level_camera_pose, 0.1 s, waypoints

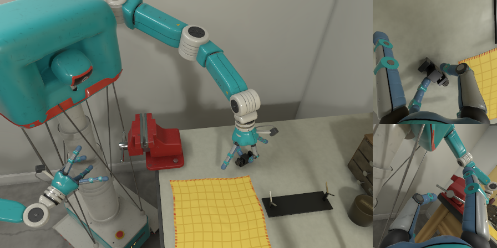R -338 718 618, 49 -21 85, 87 16 -46, 94, tips 0 -3 121, 73 0 123, 0 104 100, -72 0 123. L 201 722 633, 13 98 -12, 55 -17 -82, 31, tips 0 22 123, 96 0 109, 0 -22 123, -96 0 109. Camera 751, 0 67 74, 100 0 0
R416680404549479585587516454094t500500500i500500500m500500500r500500500 L550680408513598488555483418031t500500500i500500500m500500500r500500500

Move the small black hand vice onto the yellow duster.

R416679405549479585587516454095t500501499m500501498 L550680408513598488555483418023t500496500m500505500
